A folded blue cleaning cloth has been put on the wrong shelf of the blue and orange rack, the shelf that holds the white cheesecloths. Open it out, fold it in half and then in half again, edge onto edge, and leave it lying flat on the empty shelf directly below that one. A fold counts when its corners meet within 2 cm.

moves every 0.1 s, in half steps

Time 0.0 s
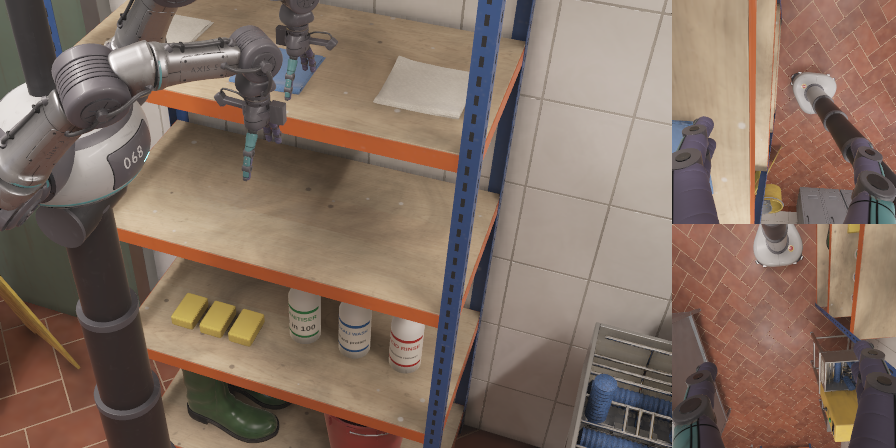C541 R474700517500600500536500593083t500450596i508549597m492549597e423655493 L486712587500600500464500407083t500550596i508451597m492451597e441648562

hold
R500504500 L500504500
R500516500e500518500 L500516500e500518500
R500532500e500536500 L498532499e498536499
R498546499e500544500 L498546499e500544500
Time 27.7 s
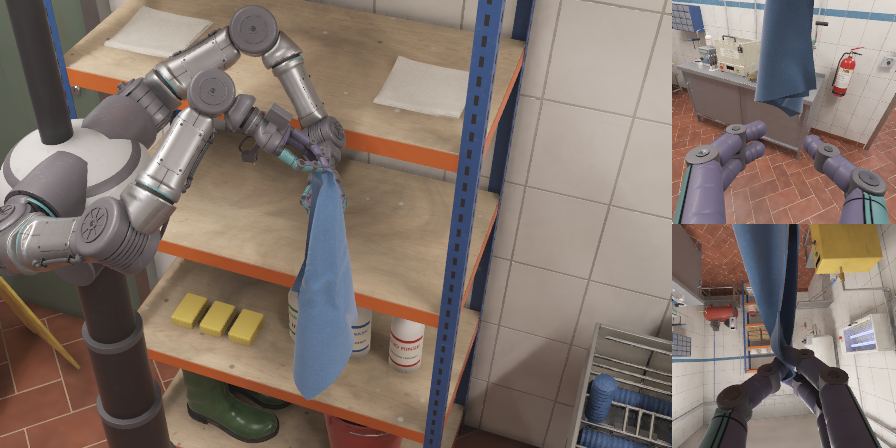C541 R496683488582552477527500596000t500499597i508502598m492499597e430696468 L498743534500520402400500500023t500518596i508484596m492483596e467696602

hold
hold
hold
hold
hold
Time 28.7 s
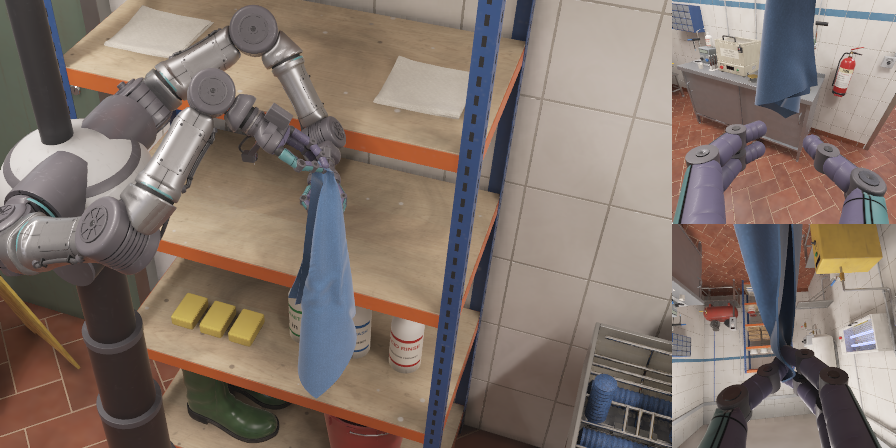C541 R496683488582552477527500596000t500499597i508502598m492499597e430696468 L498743534500520402400500500023t500518596i508484596m492483596e467696602

hold
hold
hold
hold
hold
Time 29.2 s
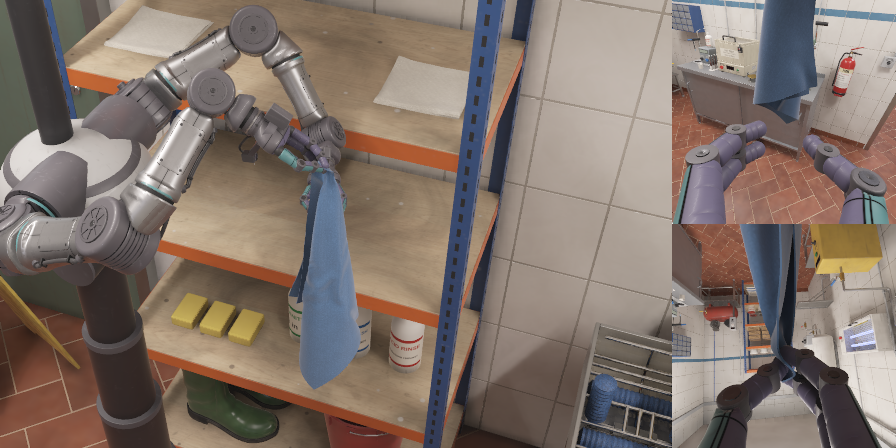C541 R496683488582552477527500596000t500499597i508502598m492499597e430696468 L498743534500520402400500500023t500518596i508484596m492483596e467696602

hold
hold
hold
hold
hold
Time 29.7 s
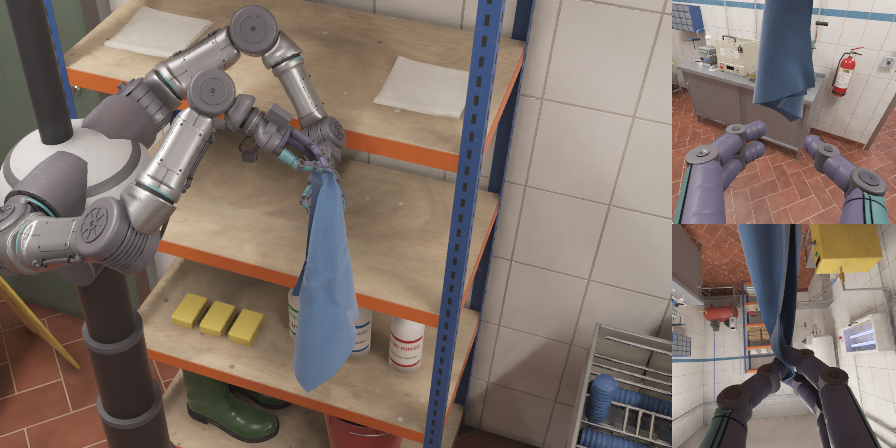C541 R496683488582552477527500596000t500499597i508502598m492499597e430696468 L498743534500520402400500500023t500518596i508484596m492483596e467696602

hold
hold
hold
hold
hold
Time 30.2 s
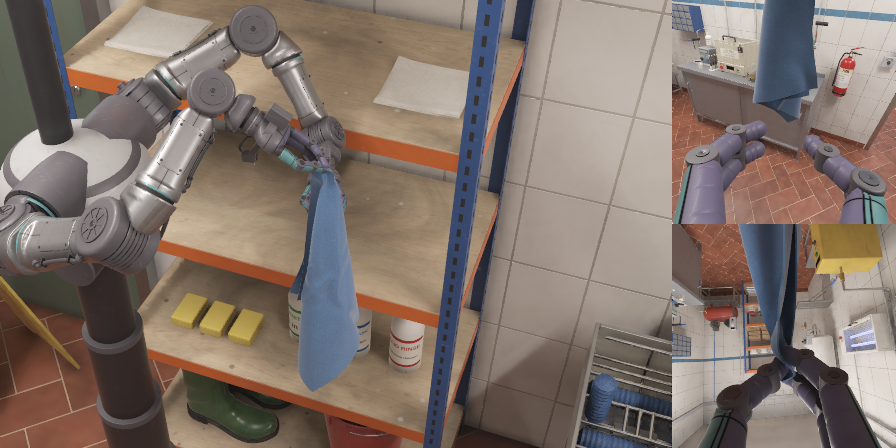C541 R496683488582552477527500596000t500499597i508502598m492499597e430696468 L498743534500520402400500500023t500518596i508484596m492483596e467696602

hold
hold
hold
hold
hold
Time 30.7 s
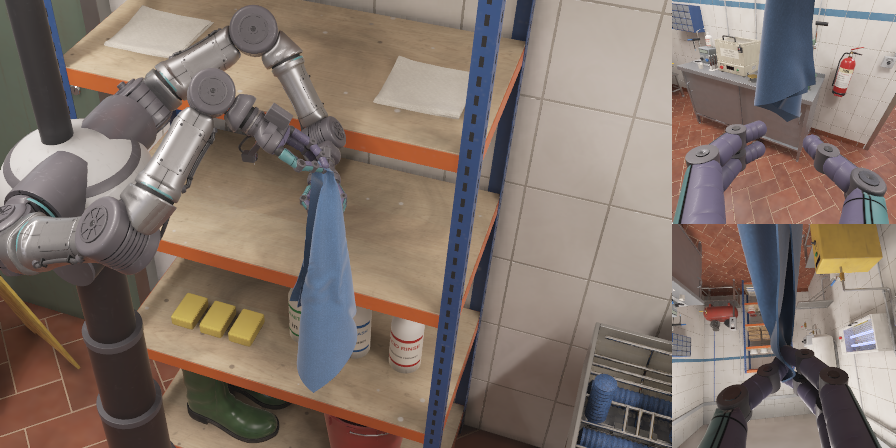C541 R496683488582552477527500596000t500499597i508502598m492499597e430696468 L498743534500520402400500500023t500518596i508484596m492483596e467696602

hold
hold
hold
hold
hold
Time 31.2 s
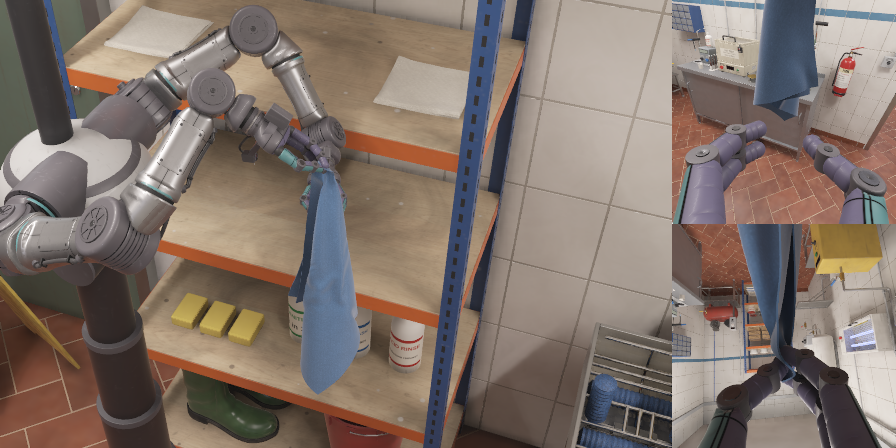C541 R496683488582552477527500596000t500499597i508502598m492499597e430696468 L498743534500520402400500500023t500518596i508484596m492483596e467696602

hold
hold
hold
hold
hold
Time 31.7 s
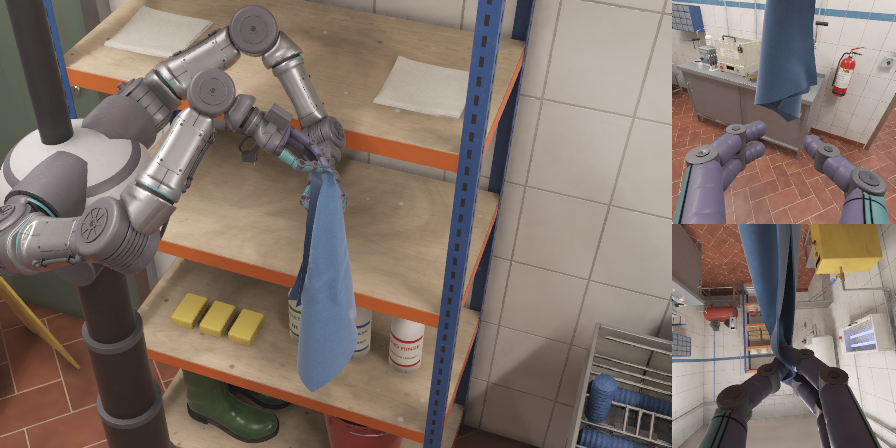C541 R496683488582552477527500596000t500499597i508502598m492499597e430696468 L498743534500520402400500500023t500518596i508484596m492483596e467696602

hold
hold
hold
hold
hold
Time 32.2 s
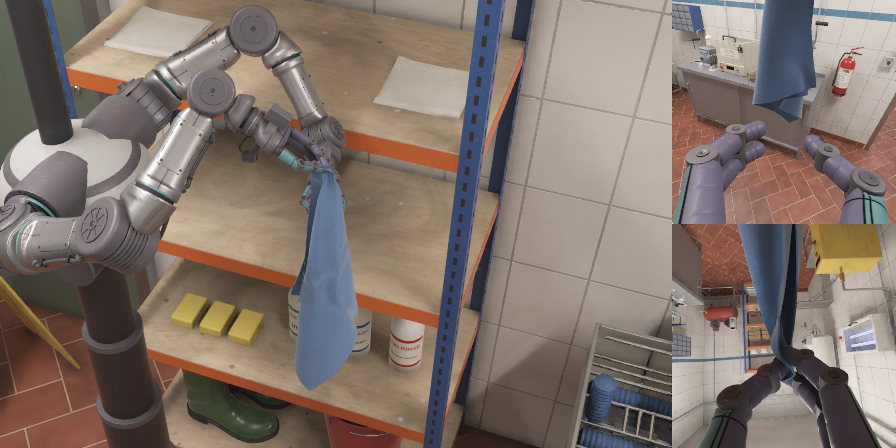C541 R496683488582552477527500596000t500499597i508502598m492499597e430696468 L498743534500520402400500500023t500518596i508484596m492483596e467696602

hold
hold
hold
hold
hold
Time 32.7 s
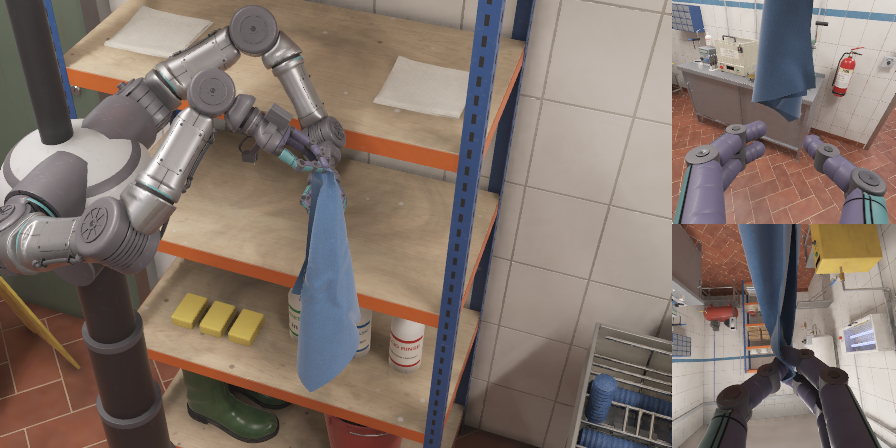C541 R496683488582552477527500596000t500499597i508502598m492499597e430696468 L498743534500520402400500500023t500518596i508484596m492483596e467696602

hold
hold
R498504487496516499500 L494502481502496501500t500499500i500501500m500501500
R498508474495534496500 L490502461504494499500t500496500i500503500m500502500
R498508468494542494500 L486502453504494499500t500499500i500501500m500500501
R498508468494542494500 L488502454502492501500t500497500i500502500m500502500
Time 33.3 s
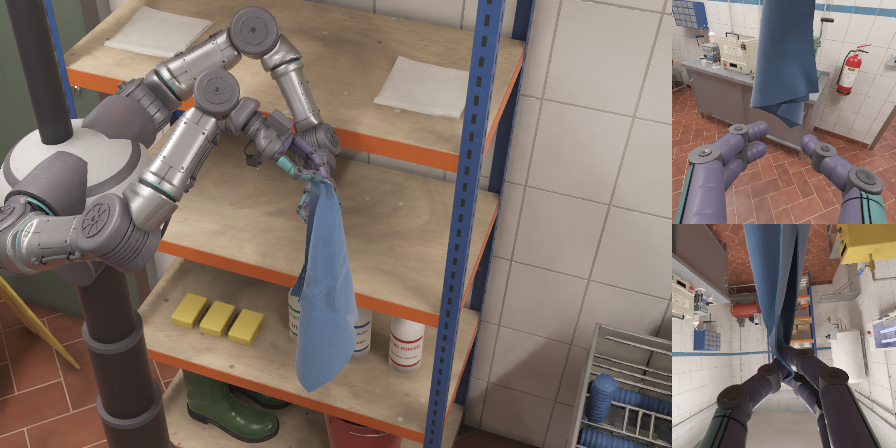C541 R496684484577549460545502589000t500499597i508502598m492499597e430695469 L496743527504522402400500496019t500516596i508485596m492484596e468696600

R498510468494542494500 L488502454502492501500t500501500i500499500m500500501
R498510468494542494500 L486502453504492499500
R498510468496542494500i500485492 L484504453504492499500
R498510468496542494500 L486504451504492501500
R498510468493542496500 L486502447504492501500m500500499
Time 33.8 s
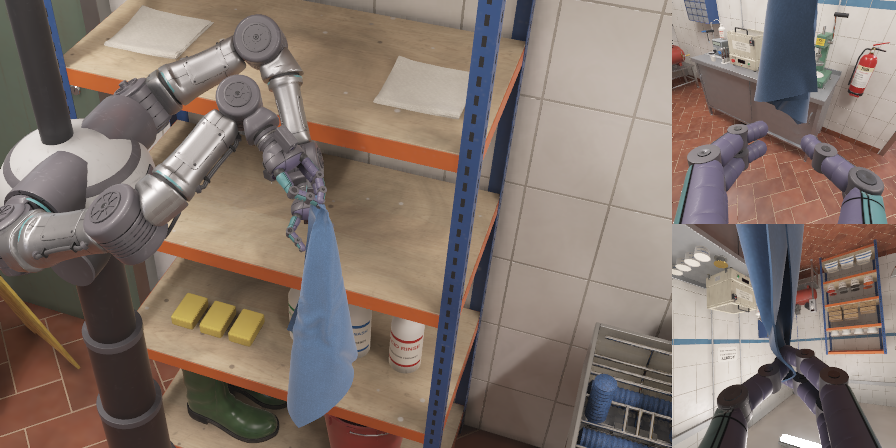C541 R495687474558543430576502565000t500499597i508502598m492499597e432695473 L492744514511525404401500489021t500517596i508484596m492484597e470698595

R498510468493542496500 L484502446504492499500
R498510468496542494500 L484504446504494499500
R500510468496540494500 L484504444504492501500
R500510466493540496500 L485504443504492501500
R500508468493538496500 L485504449504492501500
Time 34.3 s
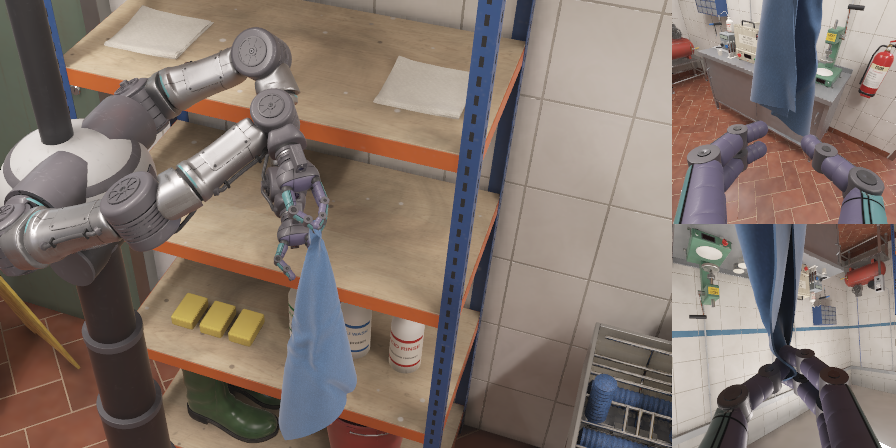C541 R494690465528536411595501531000t500499596i508502598m492499597e436696481 L488746499517529406402500482021t500517596i508484596m492484596e471696579

R499504483497524497500 L491502470
R497502495 L497500491
R498500499500502500500
hold
L500498500
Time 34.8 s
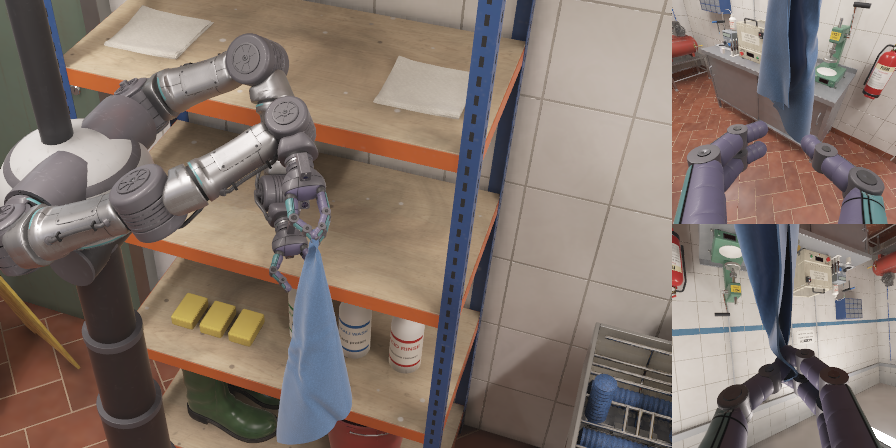C541 R494691462519534408598500520000t500499596i508502598m492500597e437697486 L487746495519530406402500480021t500517596i508484596m492484596e470695574

hold
hold
hold
hold
hold
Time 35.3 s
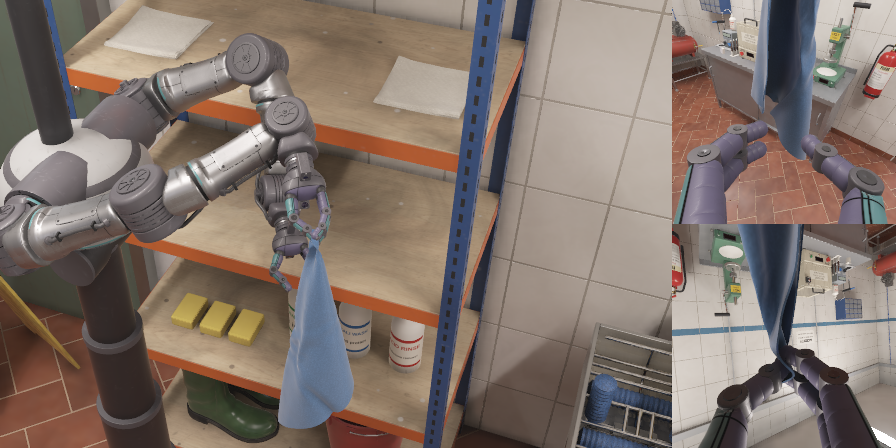C541 R494691462519535408598500520000t500499596i508502598m492500598e437697486 L487746495519530406402500480021t500517596i508484596m492484596e470695574

hold
hold
hold
hold
hold
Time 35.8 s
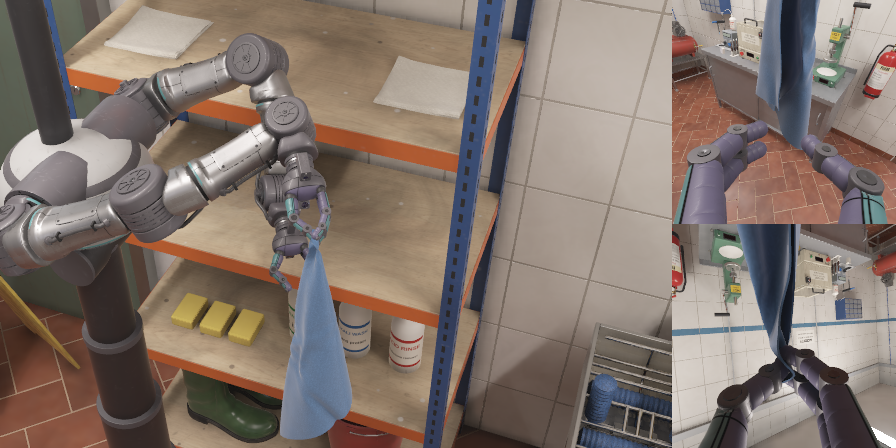C541 R494691462519535408598500520000t500499596i508502598m492500598e437697486 L487746495519530406402500480021t500517596i508484596m492484596e470695574

hold
hold
hold
hold
hold
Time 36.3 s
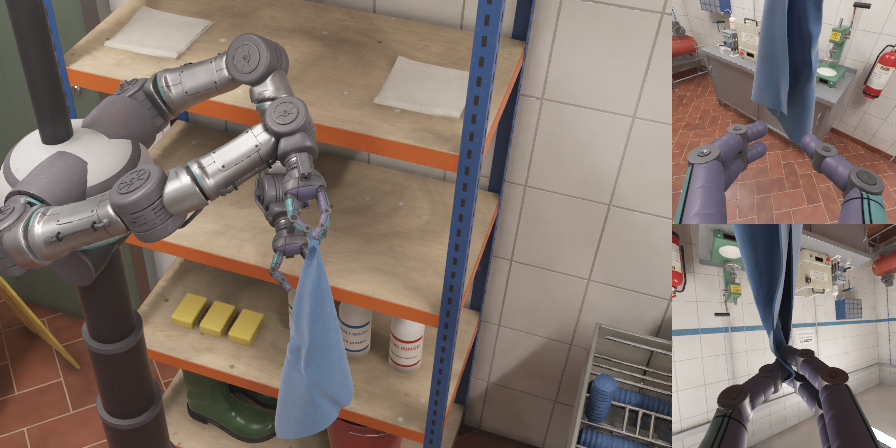C541 R494691462519535408598500520000t500500596i508502598m492500598e437697486 L487746495519530406402500480021t500517596i508484596m492484596e470695574

hold
hold
hold
hold
hold
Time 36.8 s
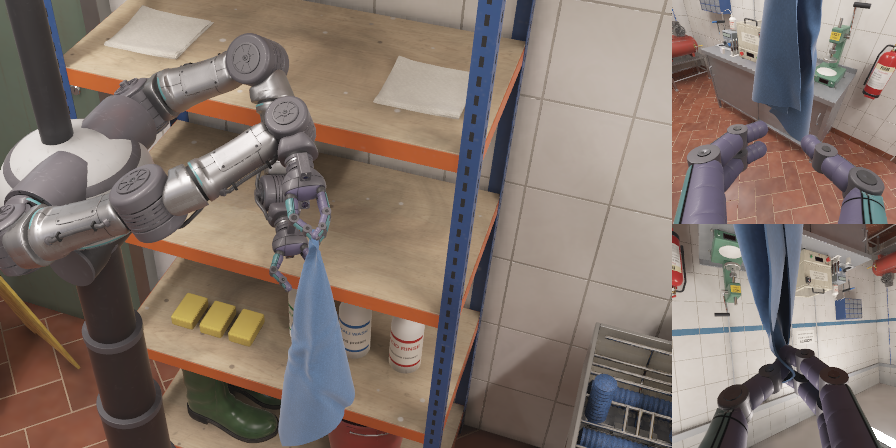C541 R494691462519535408598500520000t500500596i508502598m492500598e437697486 L487746495519530406402500480021t500517596i508484596m492484596e470695574

hold
hold
hold
hold
hold
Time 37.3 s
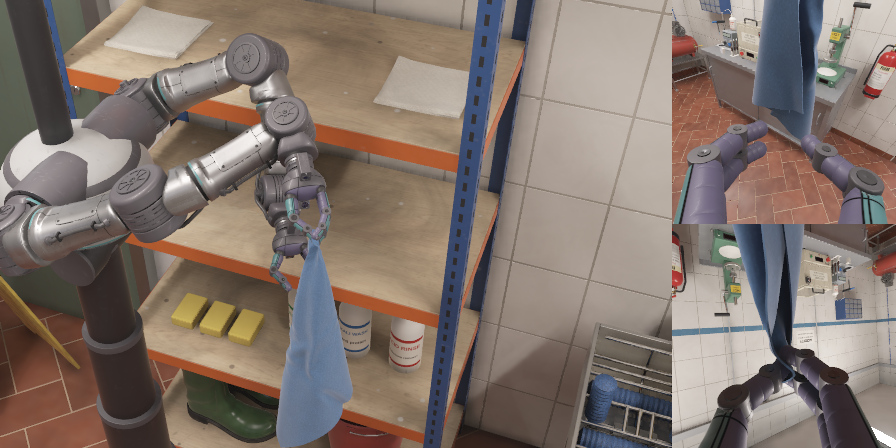C541 R494691462519535408598500520000t500500596i508503598m492500598e437697486 L487746495519530406402500480021t500517596i508484596m492484596e470695574

hold
hold
hold
hold
hold
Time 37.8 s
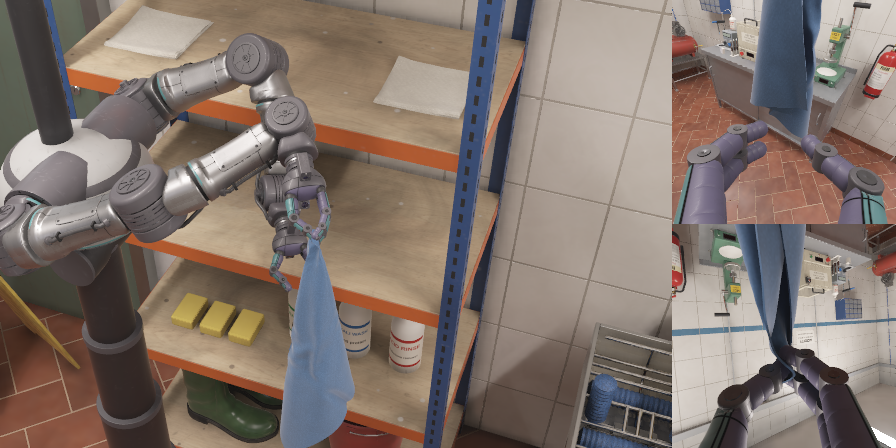C541 R494691462519535408598500520000t500500596i508502598m492500598e437697486 L487746495519530406402500480021t500517596i508484596m492484596e470695574

hold
hold
hold
hold
hold
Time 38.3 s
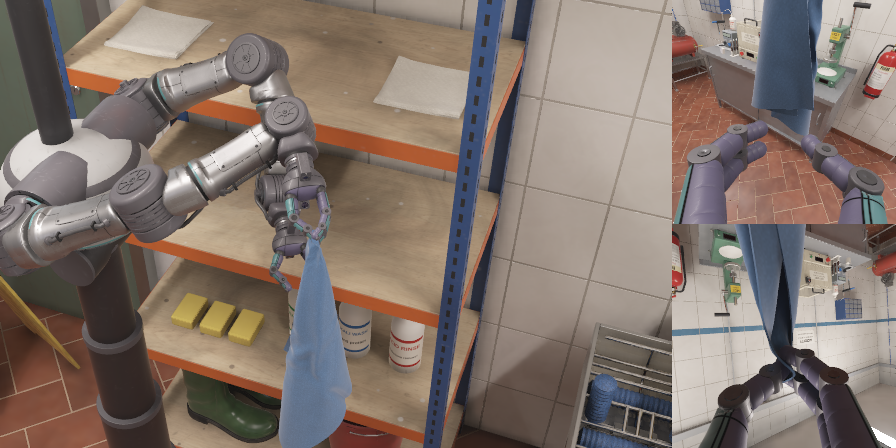C541 R494691462519535408598500520000t500500596i508503598m492500598e437697486 L487746495519530406402500480021t500517596i508484596m492484596e470695574

hold
hold
hold
hold
hold
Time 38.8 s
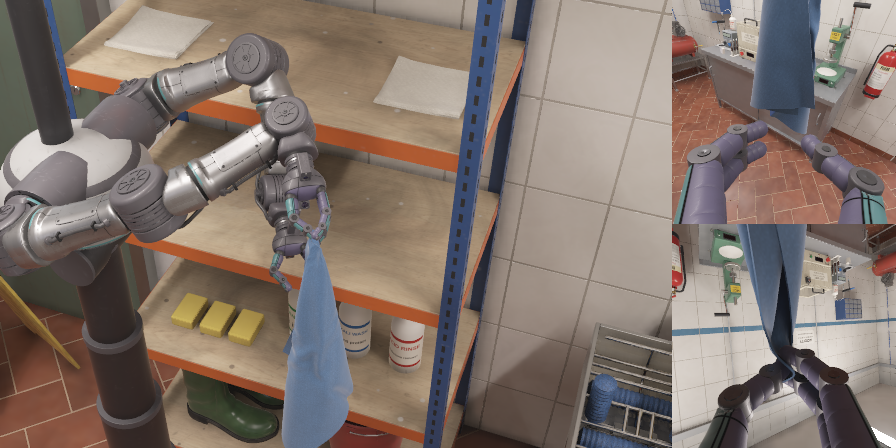C541 R494691462519535408598500520000t500500596i508503598m492500597e437697486 L487746495519530406402500480021t500517596i508484596m492484596e470695574

hold
hold
hold
hold
hold
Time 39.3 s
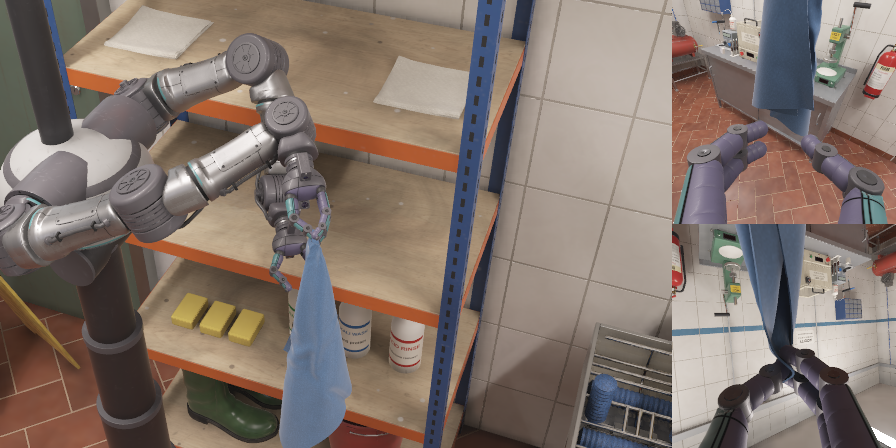C541 R494691462519535408598500520000t500500596i508503598m492500597e437697486 L487746495519530406402500480021t500517596i508484596m492484596e470695574

hold
hold
hold
hold
hold
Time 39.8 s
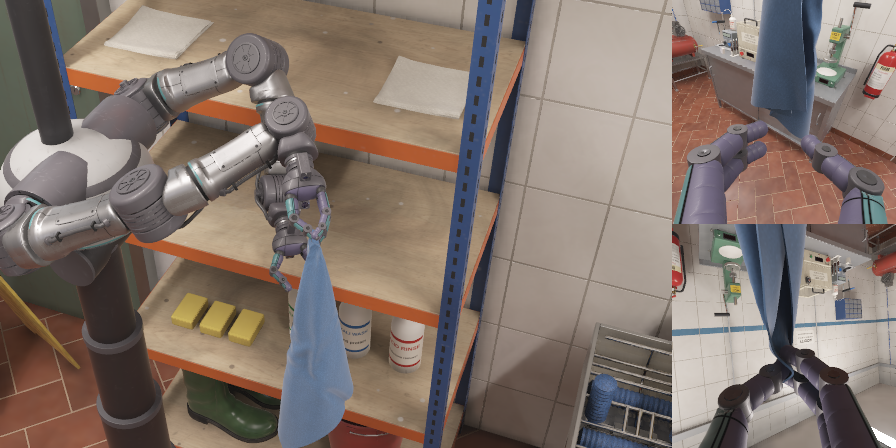C541 R494691462519535408598500520000t500500596i508503598m492500597e437697486 L487746495519530406402500480021t500517596i508484596m492484596e470695574

hold
hold
hold
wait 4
L490510467503494499500t500503500i500497500m500497500
L481518435504486499500
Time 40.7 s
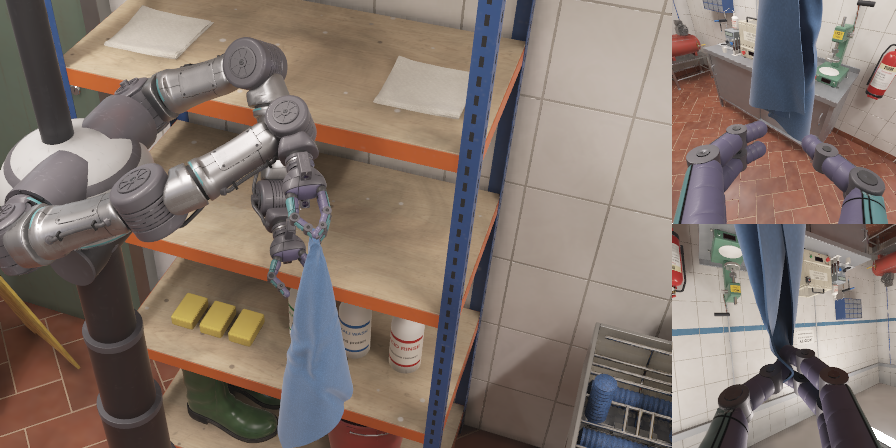C541 R494690463519534408598500520000t500500596i508503599m492500597e437697486 L486747491522531407403500477023t500518596i508483596m492483596e469694571

L480522420506484502500
L480520426506484502500
R499498502 L487514456504490501500
hold
hold
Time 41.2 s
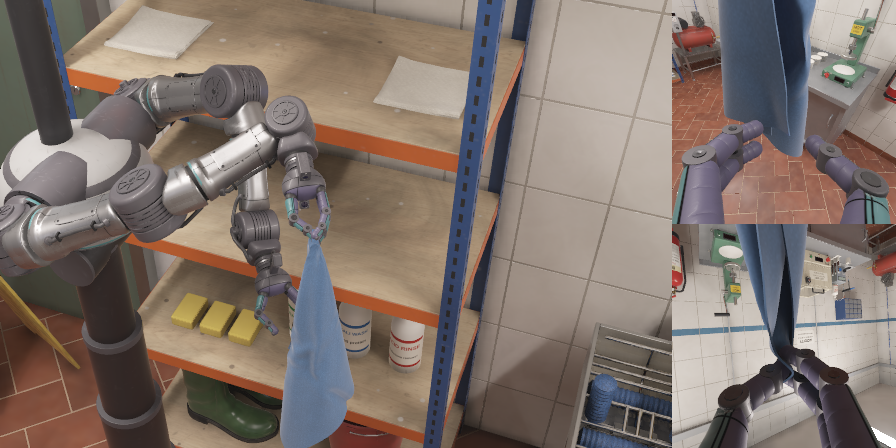C541 R494690463519535408598500520000t500500596i508503599m492500597e437697486 L483751478530534411405500468027t500520596i508481597m492481596e462695552

L499498502
hold
hold
hold
hold
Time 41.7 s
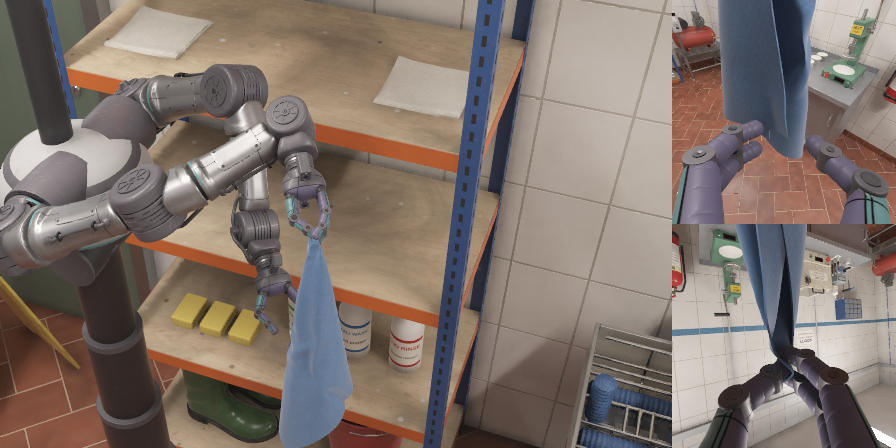C541 R494690463519535408598500520000t500500596i508503599m492500597e437697486 L483751478530534411405500468027t500520596i508481597m492481596e462695553

hold
hold
hold
hold
hold
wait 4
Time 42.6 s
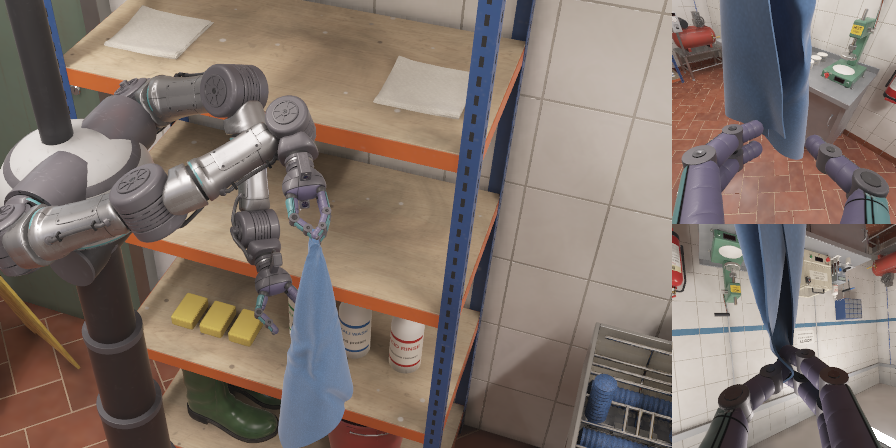C541 R494690463519535408598500520000t500501596i508503599m492500597e437697486 L483751478530534411405500468027t500520596i508481597m492481596e462695553

hold
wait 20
L504506487
L509512471
L511516466
L511514468
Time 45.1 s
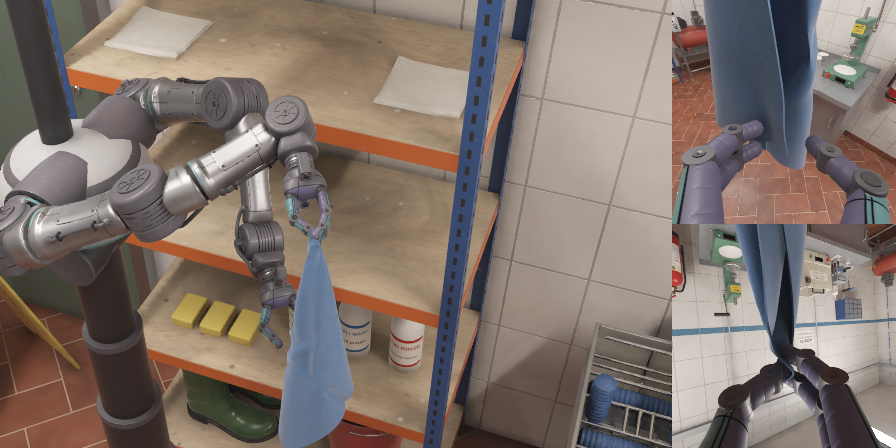C541 R494690462519535408598500520000t500501596i508503599m492500597e437697486 L485754473530534411405500468027t500520596i508481597m492481596e462699549

L506508481
hold
hold
hold
hold
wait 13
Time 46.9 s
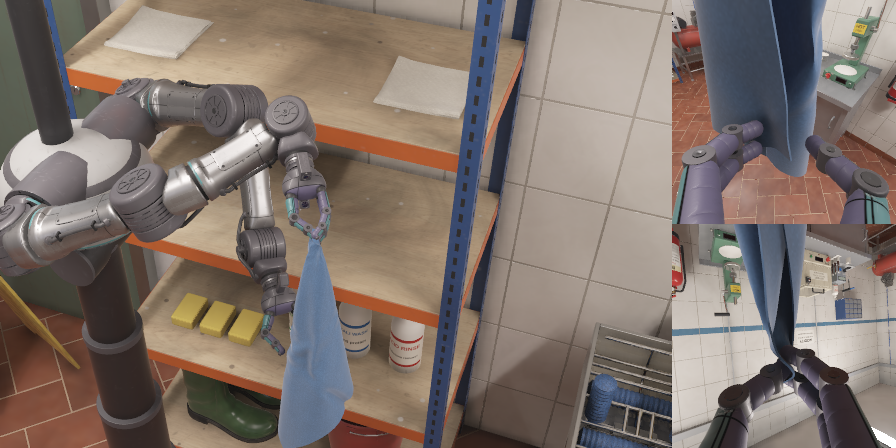C541 R494690463519534408598500520000t500501596i508503599m492500597e437697486 L486754471530534411405500468027t500520596i508481597m492481596e462701548

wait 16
Lt500496500i500504500m500504500
hold
Lt500496500i500504500m500504500
Lt500496500i500504500m500504500
Lt500496500i500504500m500504500
Lt500496500i500504500m500504500
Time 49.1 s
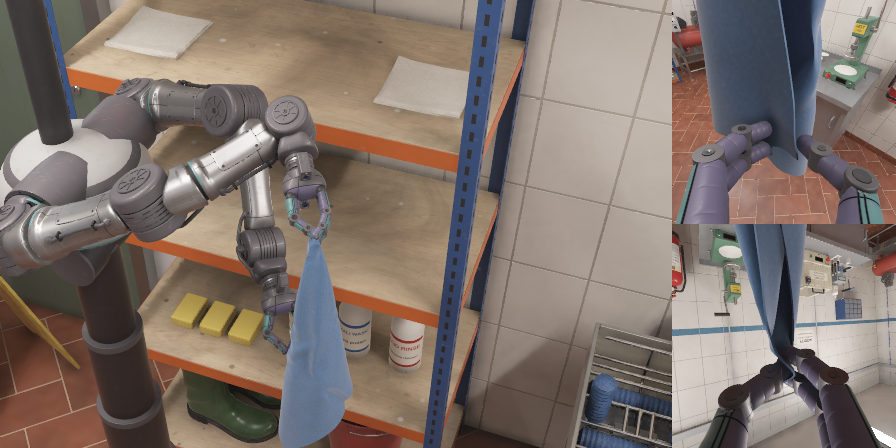C541 R494690463519534408598500520000t500501596i508503599m492500597e437697486 L486754471530534411405500468014t500513596i508487597m492487596e462701548

Lt500496500i500504500m500504500
Lt500496500i500504500m500504500
Lt500496500i500505500m500504500
Lt500496500i500505500m500504500
Lt500496500i500505500m500504500
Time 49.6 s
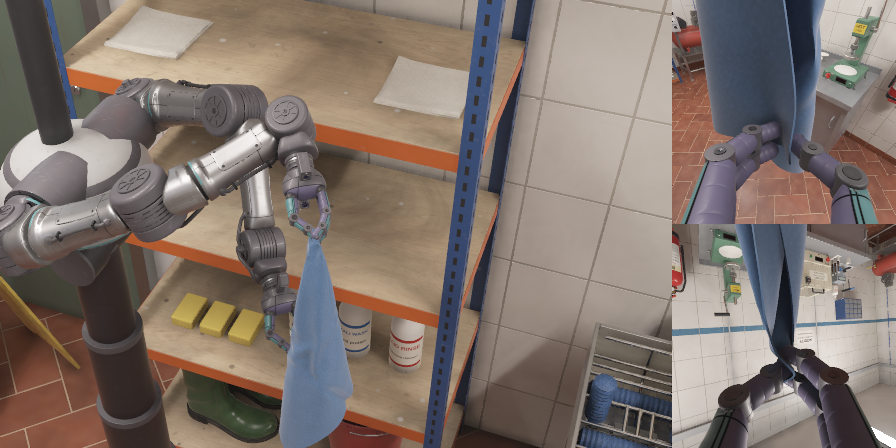C541 R494690463519534408598500520000t500501596i508503599m492500597e437697486 L486754471530534411405500468003t500507596i508493597m492493597e462701548

Lt500496500i500505500m500504500
Lt500496500i500505500m500505500
Lt500496500i500505500m500505500
Lt500495500i500506500m500505500
Lt500494500m500506500
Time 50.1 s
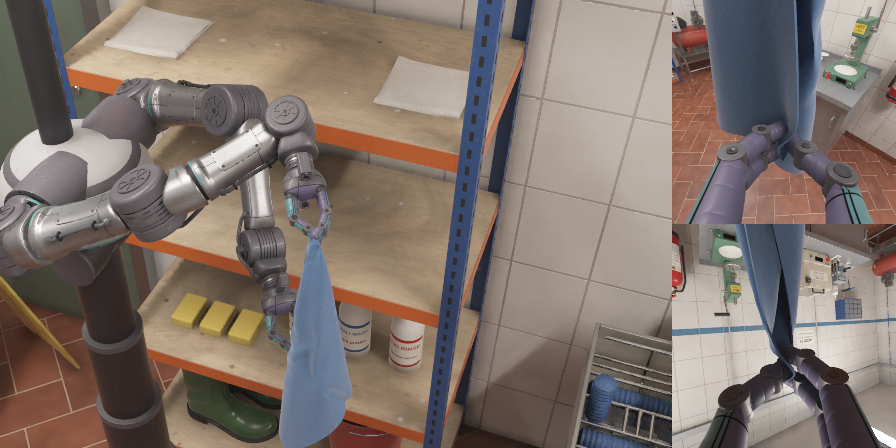C541 R494690463519535408598500520000t500501596i508503599m492500597e437697486 L486754471530534411405500468000t500505597i508497598m492497598e462701548

Lt500493499i500506499m500506499
Lt500493497i500508497m500506498
Lt500487493i500512494m500511495
Lt500483490i500516492m500514493
Lm500514493
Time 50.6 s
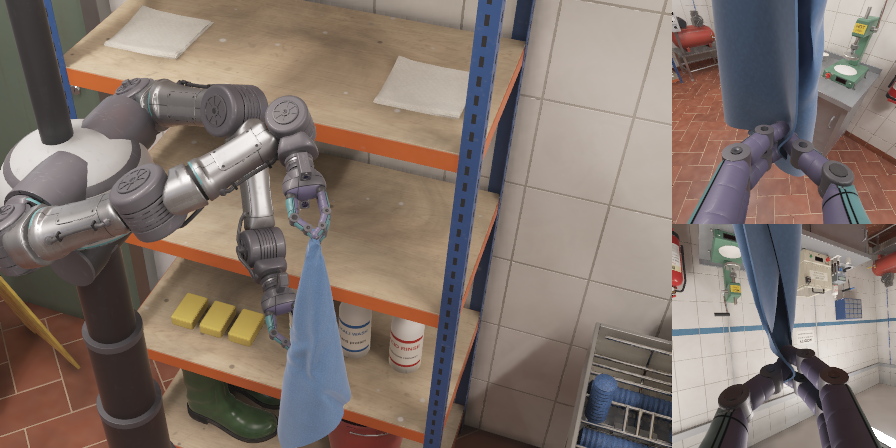C541 R494690463519534408598500520000t500501596i508503599m492500597e437697486 L486754471530534411405500468000t500504598i508498599m492498598e462701548

hold
Lm500513493
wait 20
R494498506500480500500 L505488525500512500500
R488494511500460500500 L510478552501526498500e550502584
R484494511500454500500 L510476560501530498500e558516605
R486494512500462500500 L509478551500526500500e548532598
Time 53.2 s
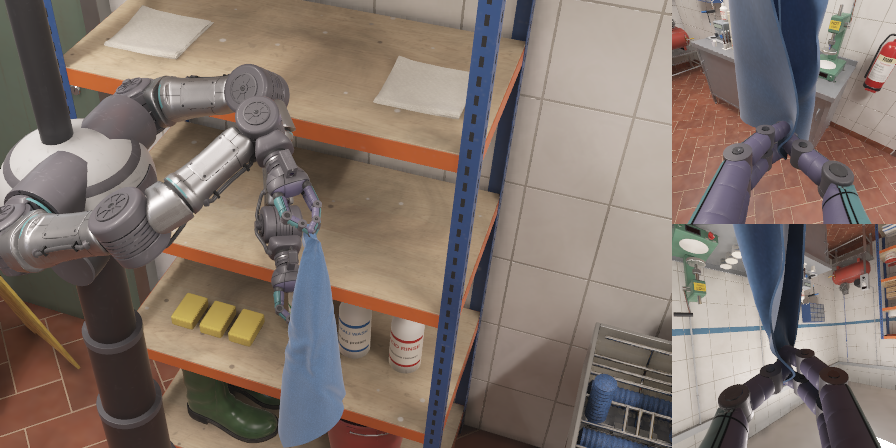C541 R492690465542535416589500545000t500500596i508503598m492500597e433696473 L487750481515534407401500485000t500504597i508498599m492498598e470702562

R489496509499468502500 L507480542498522499500
R489496507499470502500 L511482537497516495500e516516556
R489496507500472500500 L511482537499516496500e492468518
R487496506502468501500 L507478542503522499500e479440501
R483500507501452503500 L509466564515534501500
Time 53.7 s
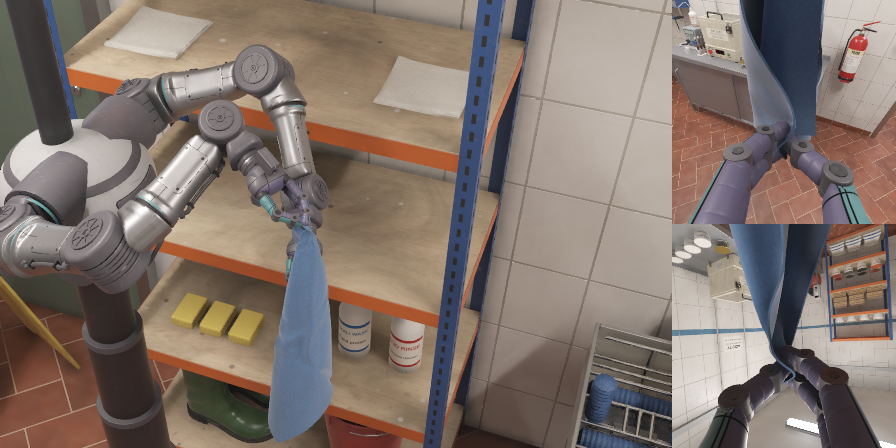C541 R490689467565536433572501570000t500500596i508503598m492500597e427698462 L490745492498534406400502503000t500503597i508498599m492498598e472700574

R479502512499438502500 L517454583525540502500
R475504511499432502500 L520448593533542502500
R475508511501432503500 L520444593538540500500
R476512515501432503500 L519440590541530497500
R479516518499432502500 L516436585541520490500
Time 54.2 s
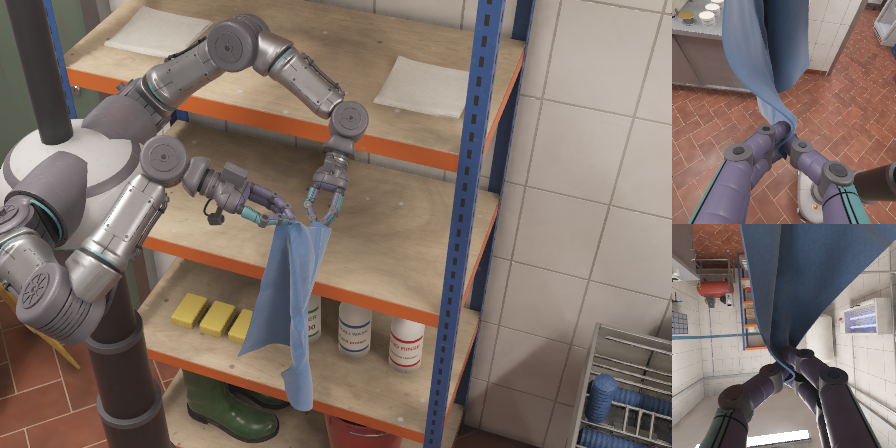C541 R484691471591537484517502599000t500500596i508502598m492500597e414705446 L495730517471563428407497535000t500503597i508499599m492499598e463685573

R480520523499430502500 L514432580541510484500
R481522527501430503500 L512428578543502478500
R482520530501432503500 L512428573545498473500
R486520531502432501500 L511432569544496468500
R489518534500432500500e495514496 L510436566546490462500
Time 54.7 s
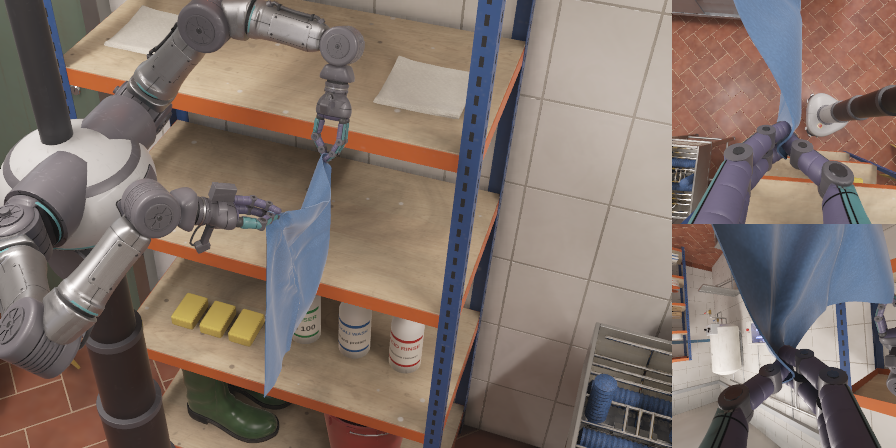C541 R480697480582538542455500589000t500500596i508502598m492500597e406714440 L499712537490591460406505535000t500503597i508499599m492499598e452675573

R490516537500432500500 L509438564548486457500
R488514536499432502500 L507438561547486452500e435468473
R489512532499440502500e530506512 L505446554541488459500e444476473
R495508522500466500500e516500507 L503468530525494476500
R498502508500488500500e505498504
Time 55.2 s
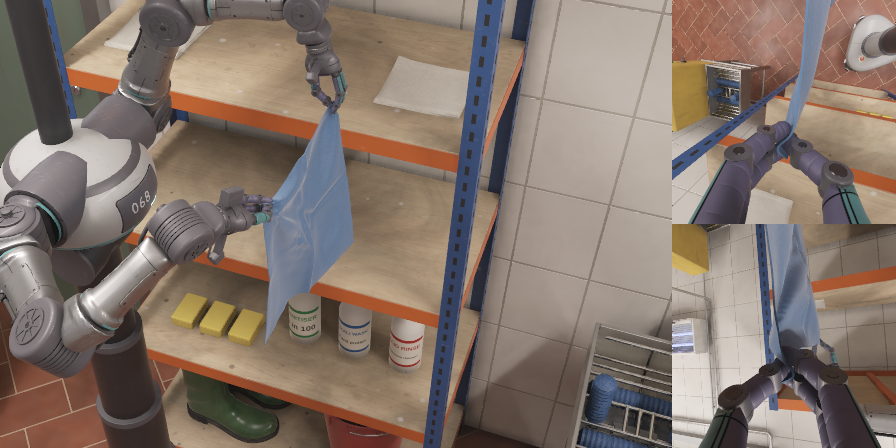C541 R477700488555539574420500560000t500499597i508502598m492500597e411716442 L501699550523597492408525531000t500503597i508499599m492499598e438668568

R499500502 Le498500499
hold
L498500499500500500500
hold
hold
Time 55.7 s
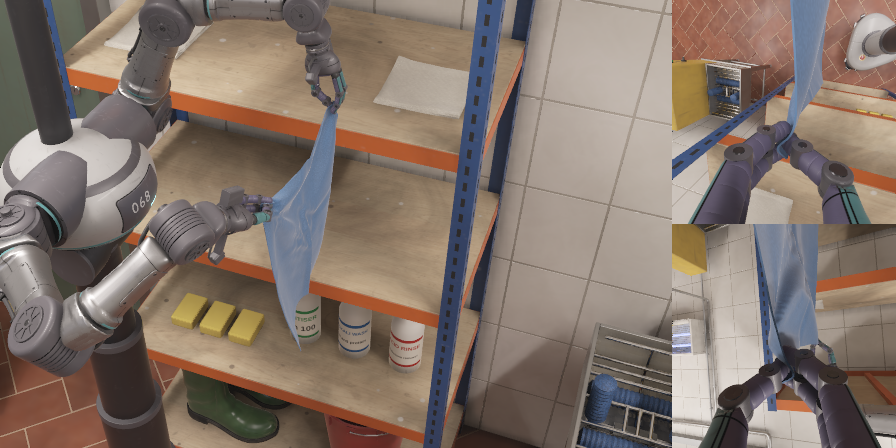C541 R477700488555539574419500559000t500499597i508502598m492500597e411716442 L501700550523597492408525531000t500503597i508499599m492499598e438668567

hold
hold
hold
hold
hold
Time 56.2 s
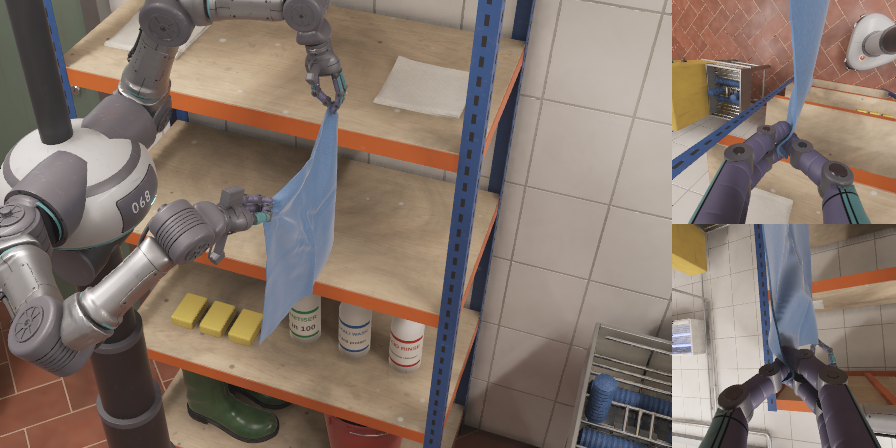C541 R477700488555539574420500559000t500499597i508502598m492500597e411716442 L501700550523597492408525531000t500503597i508499599m492499598e438668567

hold
hold
hold
hold
hold
